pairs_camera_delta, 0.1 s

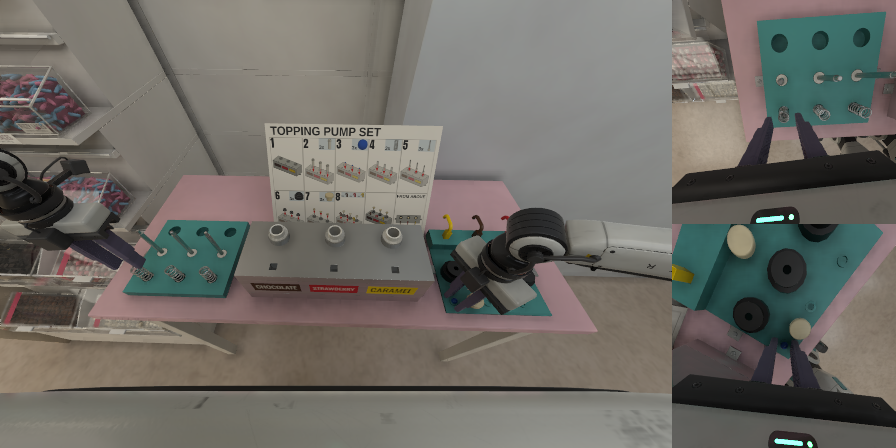R 277 174 517, 0 61 79, 40 73 -56, 24. L -463 84 494, 0 61 79, 100 -4 4, 40. Base. Head 0 52. Camera 515, 0 -61 -79

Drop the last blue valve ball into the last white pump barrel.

R: position x=+0 y=+0 z=+0 grip=-14 | L: position x=+0 y=+0 z=+0 | head pan=+0.1 tilt=+0.0
